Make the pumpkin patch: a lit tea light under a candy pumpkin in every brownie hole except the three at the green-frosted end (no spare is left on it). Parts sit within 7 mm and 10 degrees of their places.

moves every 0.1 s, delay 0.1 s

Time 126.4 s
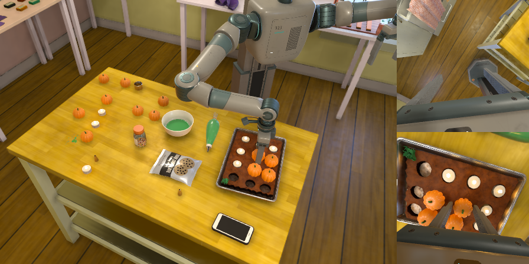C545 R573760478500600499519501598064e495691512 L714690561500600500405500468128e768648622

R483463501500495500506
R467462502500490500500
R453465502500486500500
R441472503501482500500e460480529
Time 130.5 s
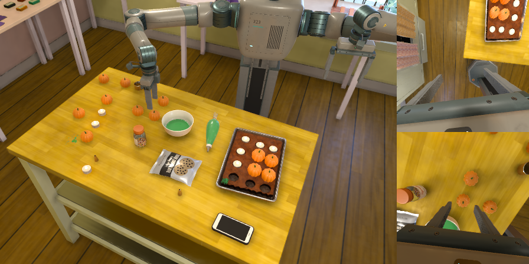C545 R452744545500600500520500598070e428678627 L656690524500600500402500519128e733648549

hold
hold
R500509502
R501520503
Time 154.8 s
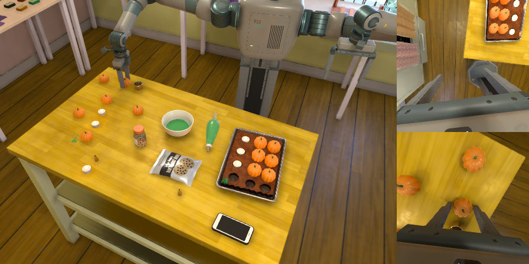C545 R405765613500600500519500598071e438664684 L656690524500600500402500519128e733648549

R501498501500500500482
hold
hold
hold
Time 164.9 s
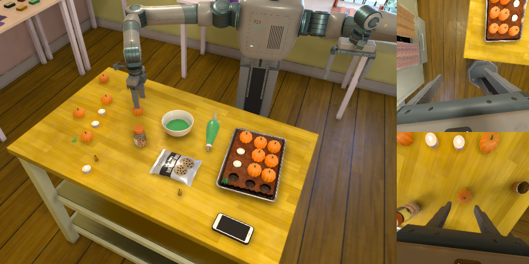C545 R433750553501600500519500598071e428678638 L656690524500600500402500519128e733648549

hold
hold
R501499501
hold
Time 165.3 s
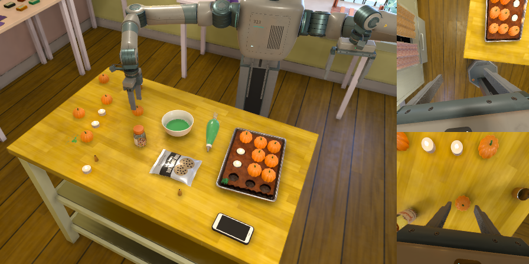C545 R430753554500600500519500598071e428678640 L656690524500600500402500519128e733648549

hold
hold
hold
R503499500
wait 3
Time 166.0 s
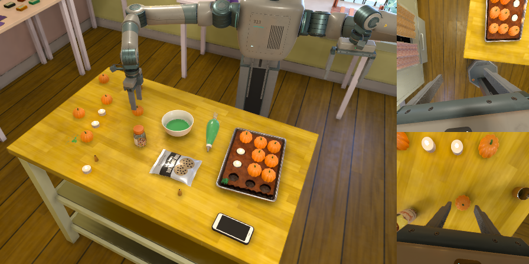C545 R430753554500600500519500598071e428678639 L656690524500600500402500519128e733648549

hold
R501508501
R501517502
R501526502
R500528501
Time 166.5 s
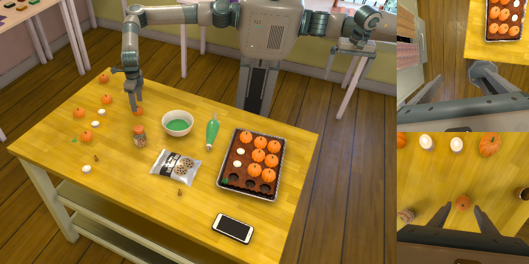C545 R431757555500600500519500598071e428679639 L656690524500600500402500519128e733648549

R500523501
R501516500
R501508501
hold
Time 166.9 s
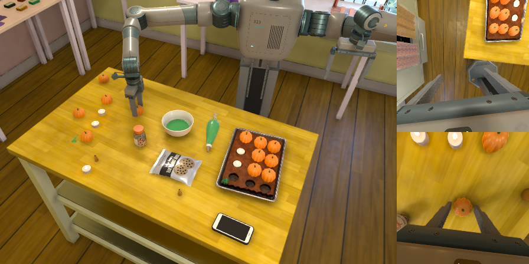C545 R430765554500600500519500598071e428680638 L656690524500600500402500519128e733648549

hold
R501499501500500500482
hold
hold
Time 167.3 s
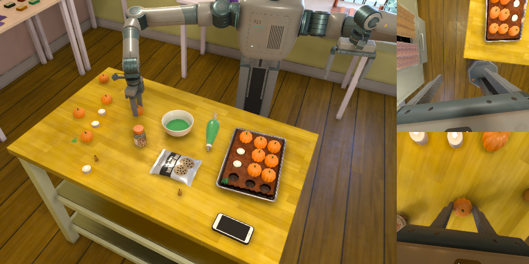C545 R430765554500600500519500598057e428681638 L656690524500600500402500519128e733648549

hold
R501498501
R501490501500500500495
R503480500
R510468496
R520460490e499493491
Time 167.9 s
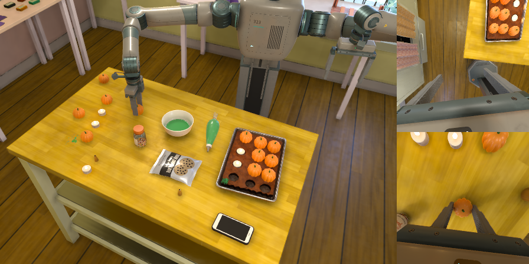C545 R431763554500600500519500598057e428680639 L656690524500600500402500519128e733648549

R532458483
R543460477
R552466472
R557471469
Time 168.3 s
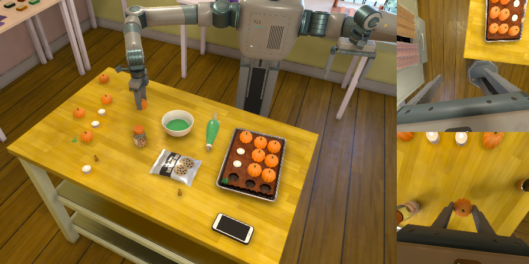C545 R439750550500600500520500598057e428678634 L656690524500600500402500519128e733648549

R560477469
R561481468
R562486468e512503444
R562488467
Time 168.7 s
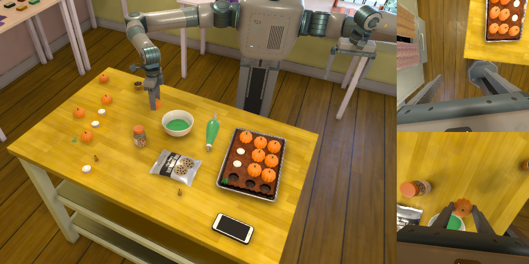C545 R459742539500600500520500598057e430680619 L656690524500600500402500519128e733648549

R562491467
R562493467
R562495467
R563496467
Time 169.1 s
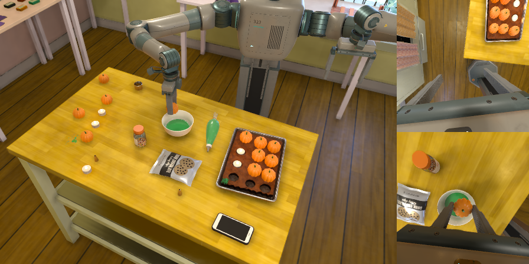C545 R479739528500600500519500598057e435681600 L656690524500600500402500519128e733648549

R563498467
R563499467e535503443
R562501467e538503445
R562502467e541501446
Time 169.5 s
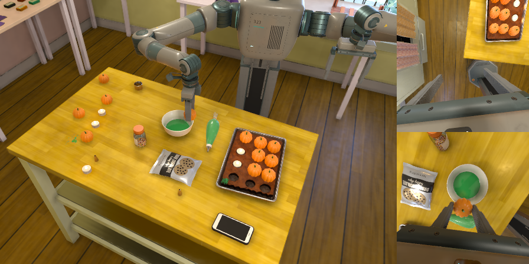C545 R500738516500600501520500598057e445683580 L656690524500600500402500519128e733648549

R562505468
R562506468
R562507468
R561509468
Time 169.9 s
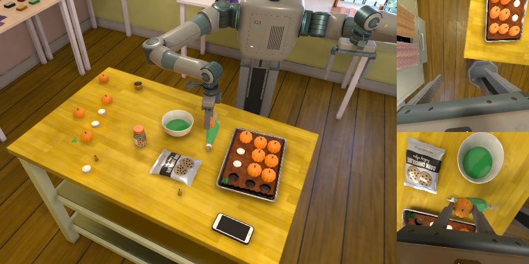C545 R521740505500600501520499598057e460684563 L656690524500600500402500519128e733649549

R560513468
R559516469
R554519471
R547522475
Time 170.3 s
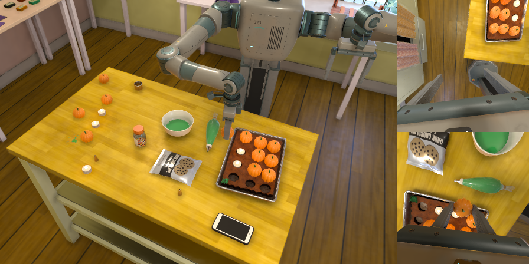C545 R541744494500600501520499598057e477686549 L657690524500600500402500519128e733648549

R533523483
R520522490
R509514496
R503507499
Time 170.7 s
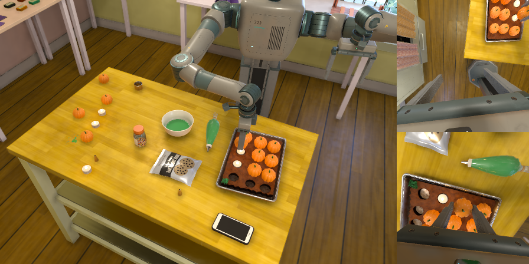C545 R555752487500600501519500598057e490689543 L657690524500600500402500519128e733648549

hold
hold
hold
hold
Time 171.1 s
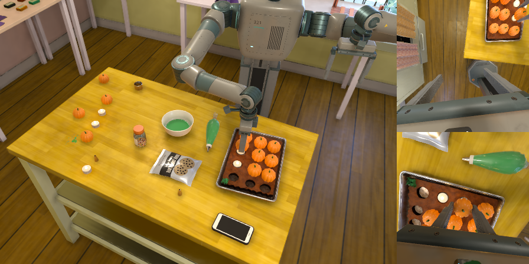C545 R556754487500600500519500598057e491691542 L656690524500600500402500519128e733648549

hold
R498499502
R497499502
R497499502
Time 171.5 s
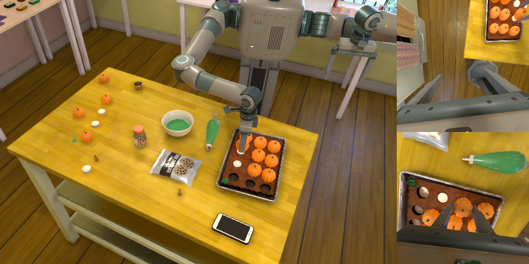C545 R556754487500600500519500598057e491691542 L657690524500600500402500519128e733648549

hold
hold
hold
R500507501
R500514501
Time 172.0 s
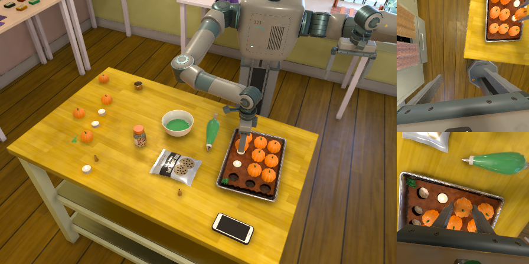C545 R555754487500600500519500598057e491691543 L657690524500600500402500519128e733648549

R500518501
R499516501
R499511501
R499507501
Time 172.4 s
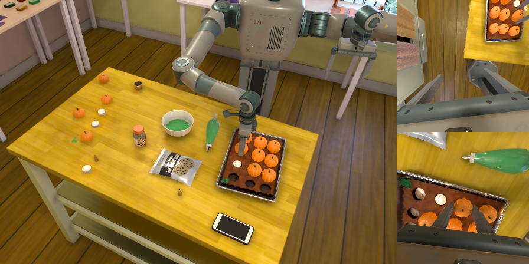C545 R555759487500600500519500598057e491693543 L657690524500600500402500519128e733648549

hold
R499502502500500500510
R499500502500500500509
hold
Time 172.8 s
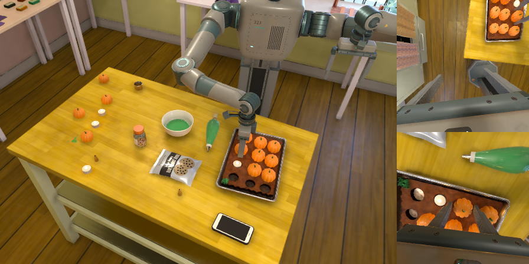C545 R555761487500600500519500598066e491694543 L657690524500600500402500519128e733648549

hold
R500498501
R500490501
R498481502
R491471506
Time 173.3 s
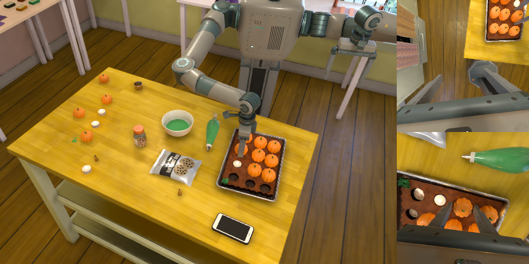C545 R555760487500600500519500598066e491694543 L657690524500600500402500519128e733648549

R480467511500500500505
R465470520
R451477527
R443483532
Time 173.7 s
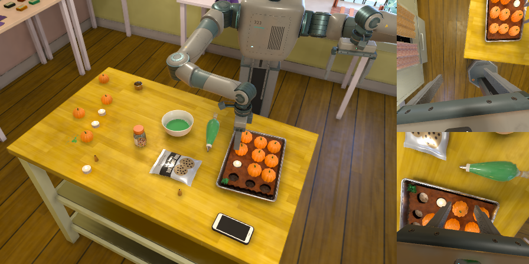C545 R546749492500600500519500598071e481688547 L657690524500600500402500519128e733648549

R440487534
R439491534
R439493534
R439494534
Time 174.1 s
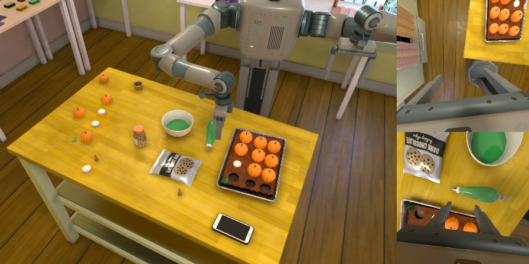C545 R528746501500600499519501598071e467687556 L656690524500600500402500519128e733649549

R439494535
R438495535
R438496535
R438497534
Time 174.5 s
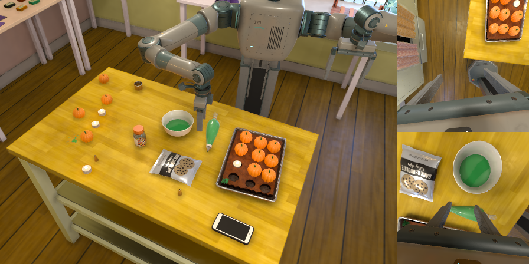C545 R508744512500600500519500598071e452686572 L656690524500600500402500519128e733649549

R439498534
R439498534
R439499534
R439499534
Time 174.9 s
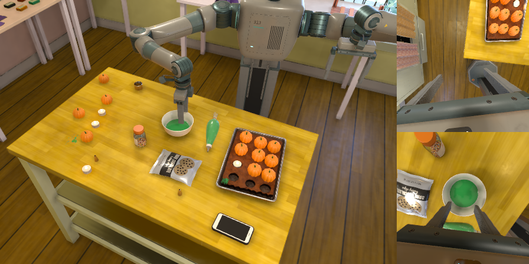C545 R487744523500600500519500598071e440684590 L656690524500600500402500519128e733649549

R439499534e480490553
R439499534
R440499535
R440500535
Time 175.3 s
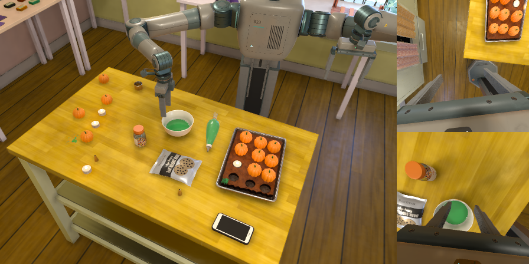C545 R466744534500600500519500598071e432682609 L656690524500600500402500519128e733648549

R440500534
R439501534
R439502534
R439502534
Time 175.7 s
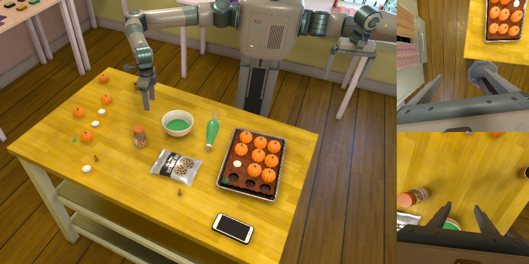C545 R446744545501600500519500598071e428679626 L656690524500600500402500519128e733648549

R440502534
R440502534
R440503534
R440503534
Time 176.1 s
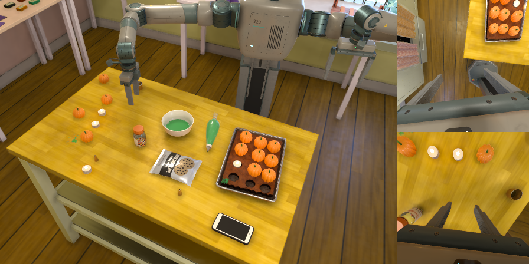C545 R425745555501600500519500598071e428676639 L656690524500600500402500519128e733648549

R440505534
R440506534
R441507533
R445508531
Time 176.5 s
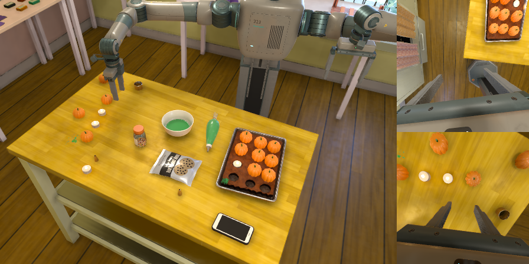C545 R405748566501600500519500598071e428674647 L656690524500600500402500519128e733648549

R451510527
R463511522
R474512516
R486508509
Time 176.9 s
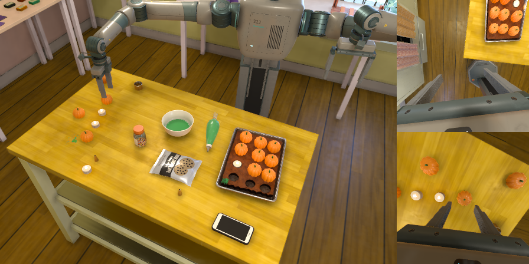C545 R389751575501600500519500598071e428674650 L656690524500600500402500519128e733648549

hold
hold
hold
hold
hold
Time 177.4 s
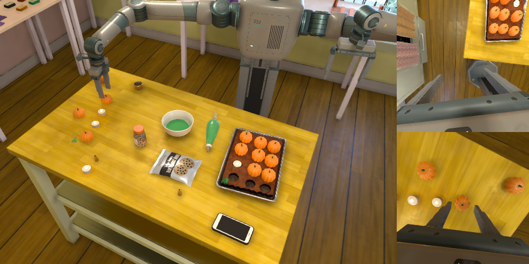C545 R386753576500600500519500598071e428674650 L656690524500600500402500519128e733648549

hold
R503498501
hold
R503498501
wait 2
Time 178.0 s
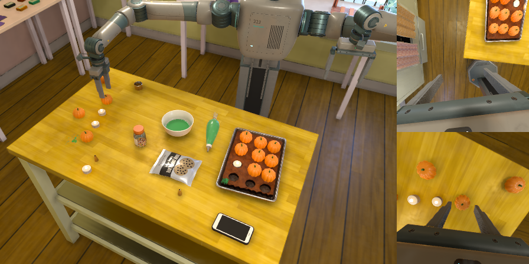C545 R387753576500600500519500598071e428674650 L656690524500600500402500519128e733648549

R501508500
R500517500
R500526500
R500528500
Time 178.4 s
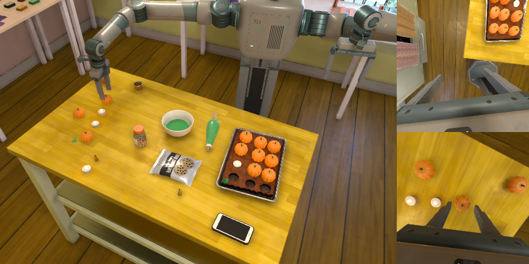C545 R387757576500600500519500598071e428675649 L656690524500600500402500519128e733648549

R501524500
R502516500
R501509501
R501503501
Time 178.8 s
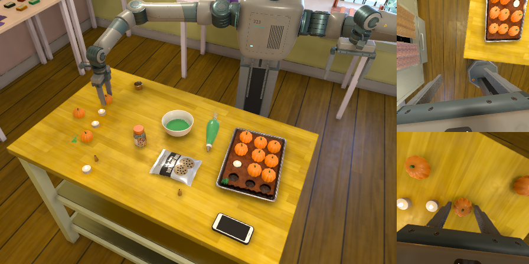C545 R387765576500600500519500598071e428677648 L656690524500600500402500519128e733648549

hold
R501498501500500500482
hold
hold
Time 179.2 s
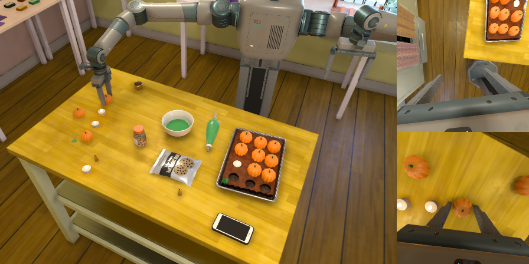C545 R387765576500600500519500598058e428677647 L656690524500600500402500519128e733648549

hold
R502497500
R502490500
R505481498
R514471492499499501500
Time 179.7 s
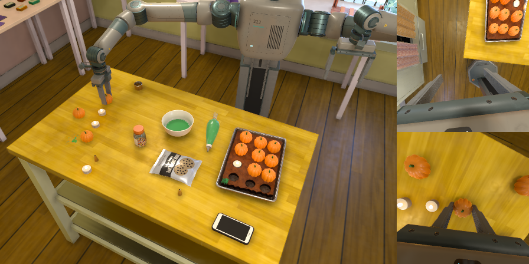C545 R387764576500600500519500598056e428677647 L656690524500600500402500519128e733648549

R525465485500498500500
R539465476500496500500
R548468470500495500500
R554474465500494500500
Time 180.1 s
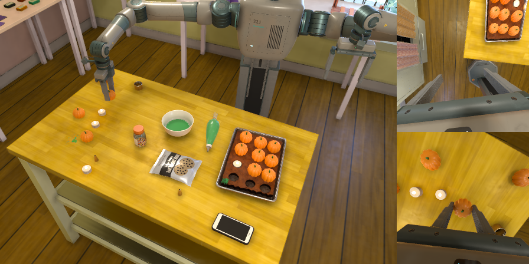C545 R395753570500600500517500599056e428675649 L656690524500600500402500519128e733648549

R557478463500494499500
R558482462500494499500e498504474
R560484462500494499500e498502470
R560486462500495500500e500503466
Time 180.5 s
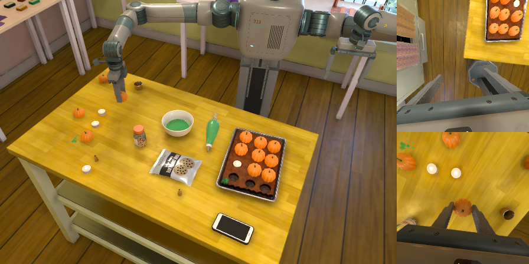C545 R414747558500600500510500600056e428676643 L656690524500600500402500519128e733648549

R560488462500495500500
R560489462500494500500
R560491462500494499500
R560492462500494499500
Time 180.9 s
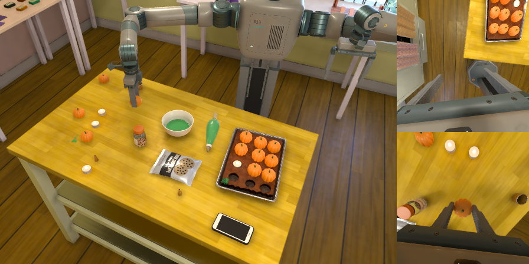C545 R434743545499600500504500600056e428677631 L656690524500600500402500519128e733648549

R560493462500494499500
R560494462500494500500
R560495461499494500500
R560496461499494500500e516504445
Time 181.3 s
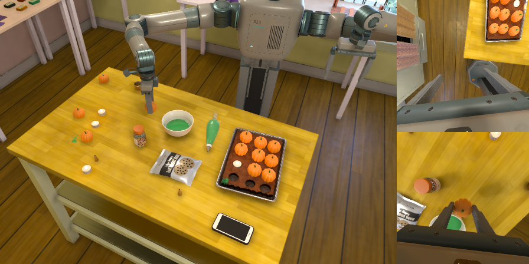C545 R454741532500600500497499600056e430680615 L656690524500600500402500519128e733648549

R561497461499494500500
R561497462500494500500
R560498462500494500500
R560498462500494499500
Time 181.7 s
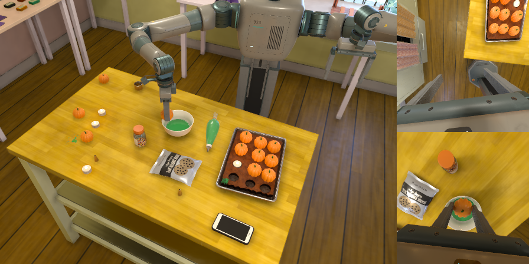C545 R476740517500600500489500599056e438682592 L656690524500600500402500519128e733648549

R559499462499494499500
R560500462499494500500
R560501462499494500500
R560502461499494500500
